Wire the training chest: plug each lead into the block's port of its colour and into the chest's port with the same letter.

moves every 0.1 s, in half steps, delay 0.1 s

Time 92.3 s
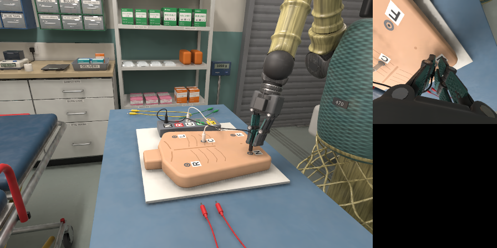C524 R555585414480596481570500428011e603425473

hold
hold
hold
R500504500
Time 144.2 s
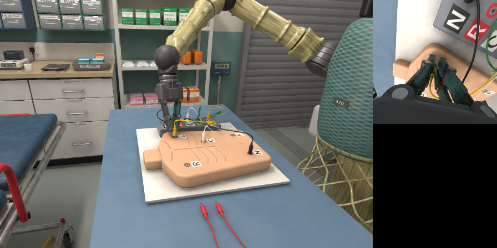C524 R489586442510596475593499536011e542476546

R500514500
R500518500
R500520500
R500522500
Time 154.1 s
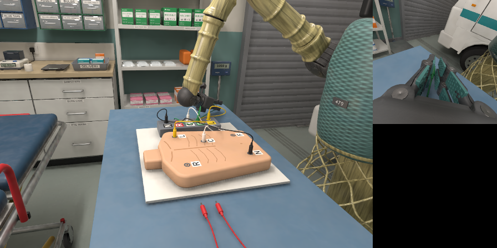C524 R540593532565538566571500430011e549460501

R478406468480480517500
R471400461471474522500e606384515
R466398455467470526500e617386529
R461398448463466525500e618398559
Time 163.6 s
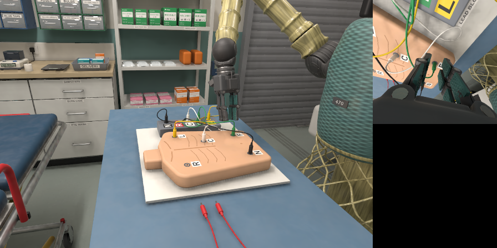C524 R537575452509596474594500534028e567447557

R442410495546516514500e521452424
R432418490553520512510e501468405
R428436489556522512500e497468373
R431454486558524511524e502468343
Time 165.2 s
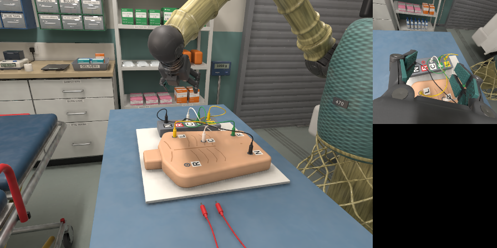C524 R496550445518561577597501477086e561455475

hold
hold
B501500505
B504500516
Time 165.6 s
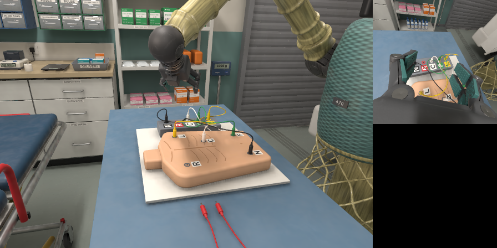C524 R497550445517561577597501478086e561455474

B508500532
R499502493 B511500546
R500502492 B514501558
B516501566
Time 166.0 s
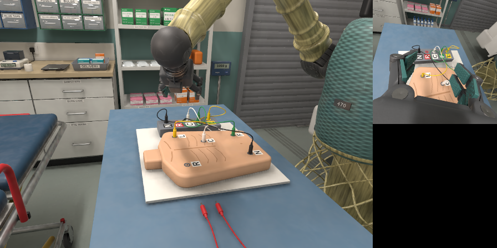C524 R497550418507561579600501490086e557455456

B517501570
R501500499 B517501568
B516501564
B513501556
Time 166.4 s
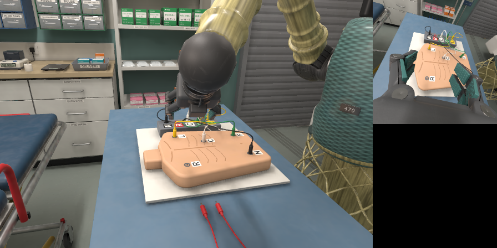C524 R505550377491561579599501511086e556455426

B510501544
R500498506 B507500530
B504500513
R497498506
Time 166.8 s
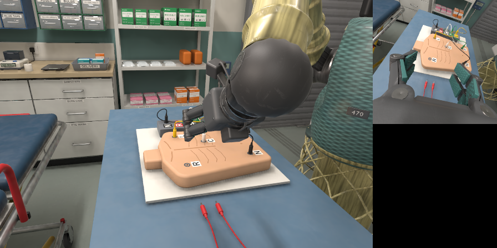C524 R512550359483561577598501520086e558455413

hold
hold
hold
hold
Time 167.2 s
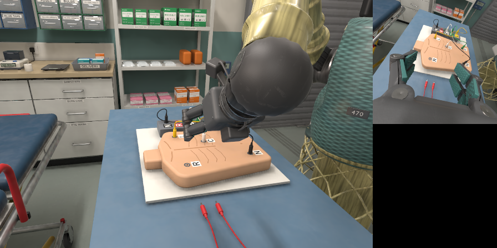C524 R512550359484561577598501520086e558455413

hold
R500510497503500500496
R502524493507500502487
R503546486513500502500
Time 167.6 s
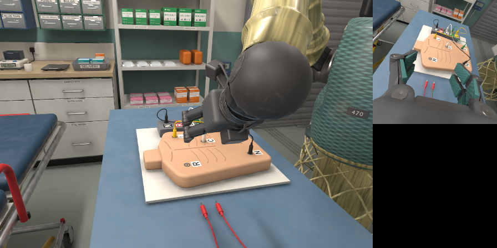C524 R512552359483559579598501520075e558457411

R503566480517500503485
R502586476523500503500
R503598475527500505486
R503604475527500505500
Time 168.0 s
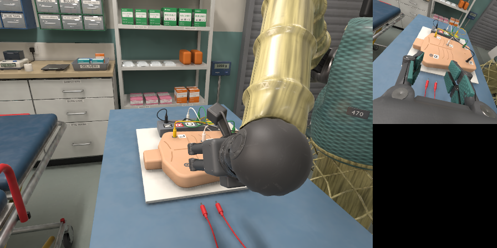C524 R512570354483545587598500520049e558475396

R503600477524500505493
R503590489520500506500
R503580500515500505500
R501562510
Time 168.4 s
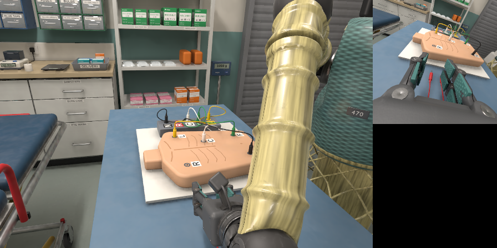C524 R513590351482530594598500519042e558497385

R501546513503498500500
R501528513
R501516510
R500508506
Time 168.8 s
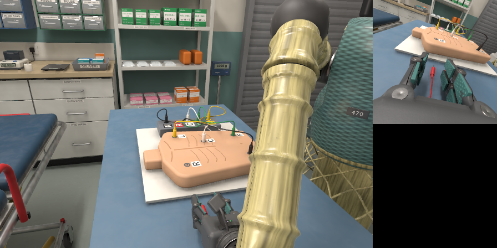C524 R513597354481529594598500520042e557501384

hold
hold
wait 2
R501502501500500500485
R501506504
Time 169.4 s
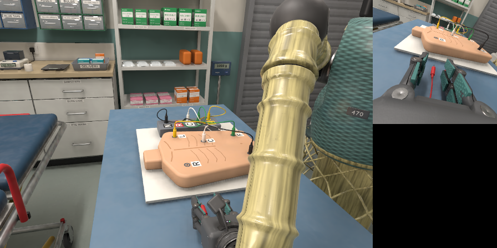C524 R513598354481529594598500520042e557501384

R501508507
R500508508
R500508508501498501500
R500508508
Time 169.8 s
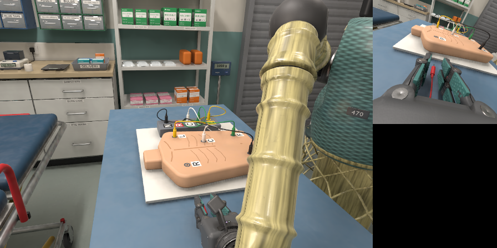C524 R513599355481529594598500520027e557501384

R501506507
R500506506
R500506506
R501506507
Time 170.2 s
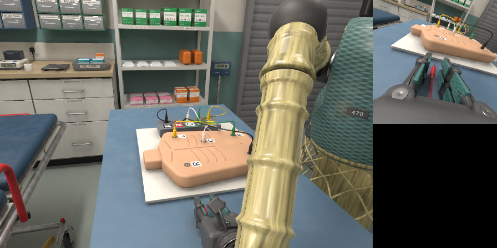C524 R513601357480529594598500521027e557502384

R500504508
R500506508
R501500499
hold
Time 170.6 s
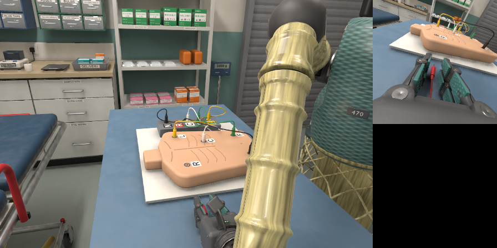C524 R513602358480528594598500521027e556501384

R500500497
hold
hold
hold
R500500500499500501490
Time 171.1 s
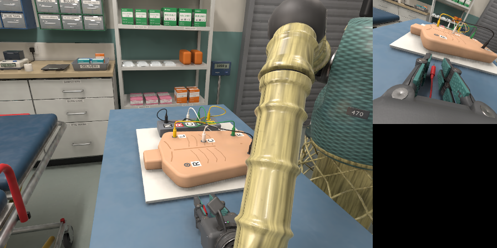C524 R513602358480528594598500521027e556502384

R500500500499500501490
R500500500499500499474
hold
R500500500500500500500
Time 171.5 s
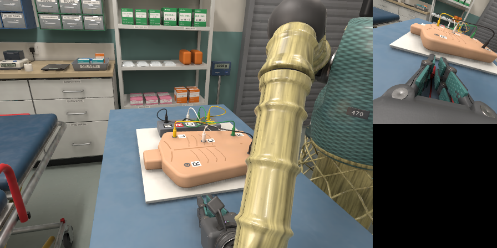C524 R513602358480529594598500521011e556501384

hold
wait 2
R500490500
R500478500
R500460503496500498500
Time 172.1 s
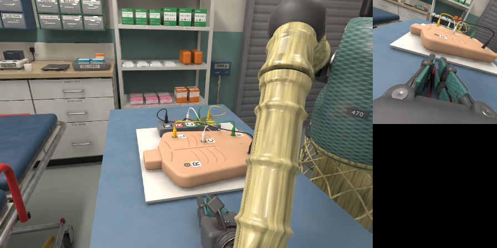C524 R513600357480529594598500521011e557500385

R500446506489500497500
R497438511476500495500
R494434517465502492500
R492436521454502489500
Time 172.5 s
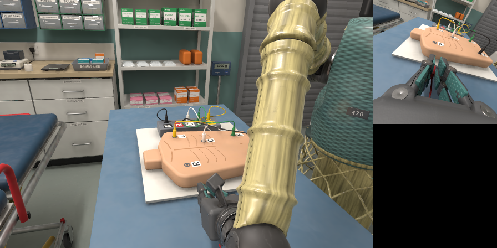C524 R512589359481541589598500521011e555482394

R492442524444502488500
R492444527441502487500
R492444530438500487500
R489448532438500487500
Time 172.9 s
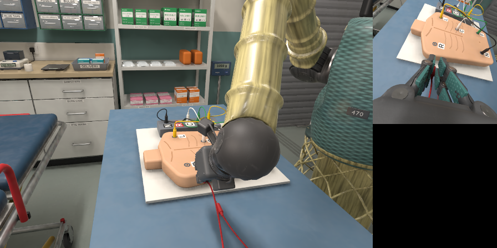C524 R510576365486575565598500521011e547456422

R488452537437500486500
R488458539441500485500e473436662
R486462541444502488500e491444650
R488466539447502488500e480468658
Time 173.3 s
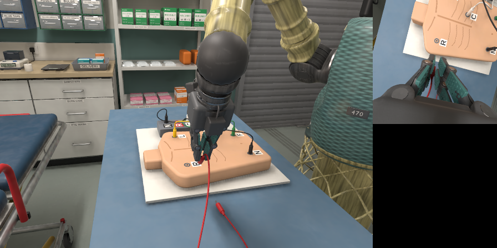C524 R507567373495597525598500521011e541441457

R489468541448500489500e463496672
R486478544452500491500e456518667
R485494542458500491500e456534650
R486518538468500492500e462540614
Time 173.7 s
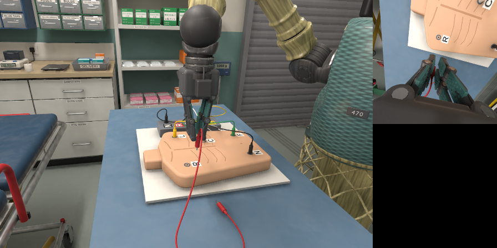C524 R505561382502599487598501520011e532444492

R489542532479500495500
R491556528
R492562524499500499500
R495550518500500500500
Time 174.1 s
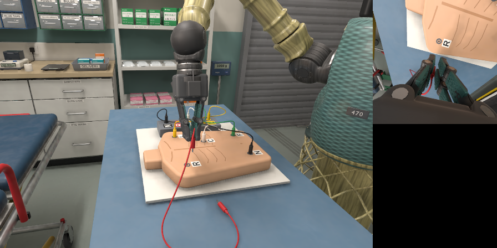C524 R502570389505596474598500520011e526451502

R498532513
R498516507
hold
R500502500
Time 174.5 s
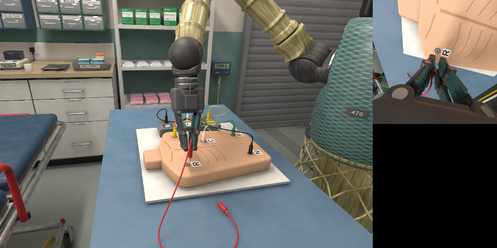C524 R501577392505596474598500520011e525452502

hold
hold
hold
hold
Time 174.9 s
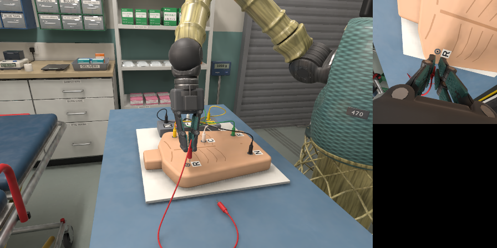C524 R501577392505596474598500520011e525452502

hold
hold
R501500499
hold
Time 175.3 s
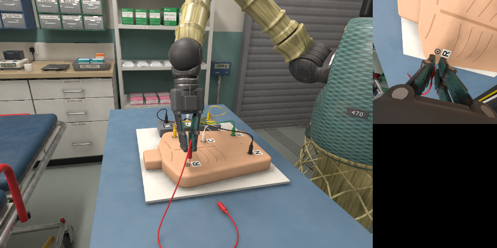C524 R501577392505596474598500520011e525452501

hold
hold
hold
hold
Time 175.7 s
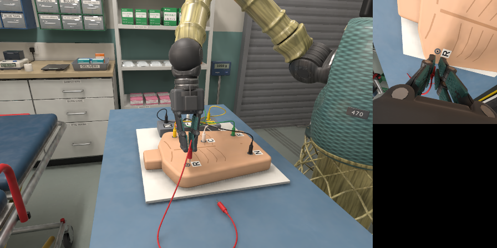C524 R501577392505596474598500520011e525452501

hold
hold
R500502503
R498504507
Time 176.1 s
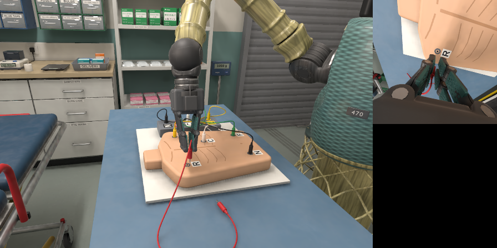C524 R501577392505596474598500520011e525452501

R500506508
R500506508
R500506508
R498506510
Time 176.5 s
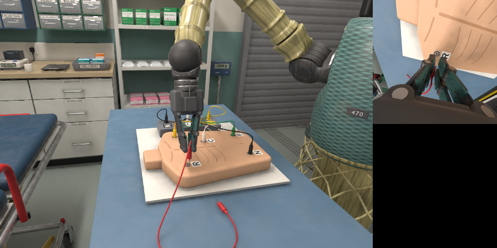C524 R501579393505596474598500520011e525453503

R498506510
R500506508
R500506508
R500506508
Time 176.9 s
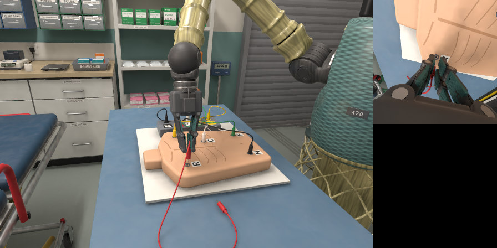C524 R501580395505596474598500520011e524453504

R500506508
R500506508
R500506508
R500508506
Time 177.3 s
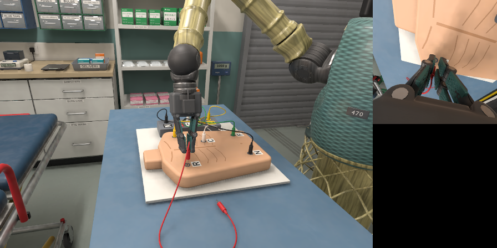C524 R500582397505596474598500520011e524454505

R500508503
R500510503
R500510500
R501510499
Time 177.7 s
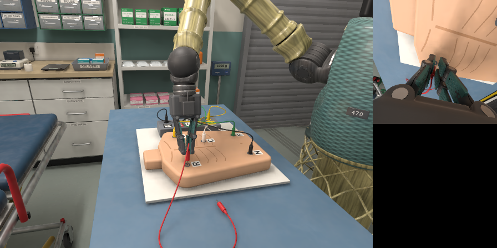C524 R500584398505596474598500520011e523455505

R501510499
R503510500
R501508501
hold
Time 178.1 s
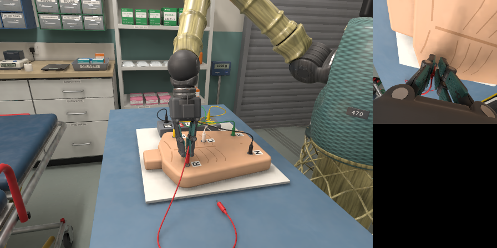C524 R500586398505596474598501520011e523455504

hold
R501502499
R501504499
R501506499
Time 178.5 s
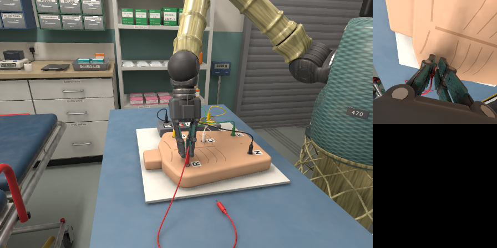C524 R500586398505596474598500520011e523455504

R501512499
R500516500
R500518500
R500520500
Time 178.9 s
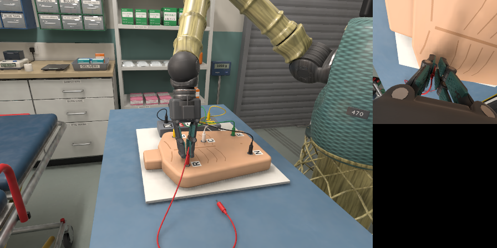C524 R500586398505596473598500520011e522456505

R500524500
R500526500
R500524500503500500500
hold
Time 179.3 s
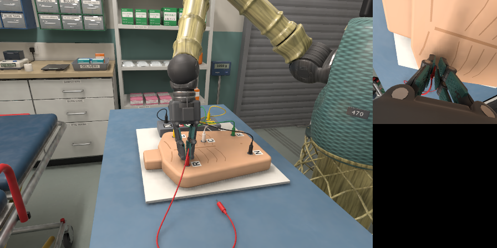C524 R500588398505596472598501520011e522457505

hold
R501510499
R501500499
R501496499
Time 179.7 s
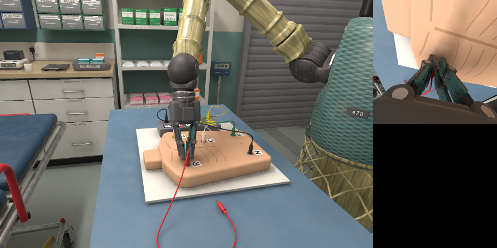C524 R500588398505596472598500520011e522456505

hold
hold
R501498499500500500517
hold
